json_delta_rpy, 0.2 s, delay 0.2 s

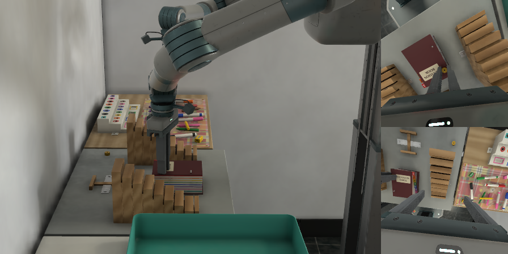R 516 -216 213, 0 0 -100, -1 -100 0, 128. L 536 49 80, 0 0 -100, 34 94 0, 17. Base. Camera 477 1567 760, -1 -94 -34, -100 1 1

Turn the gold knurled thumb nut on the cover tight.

{"left": {"position": {"x": 0.0, "y": 0.0, "z": -1.0}, "rotation": {"roll": 0.0, "pitch": 0.1, "yaw": -13.3}, "grip": 0.09}}
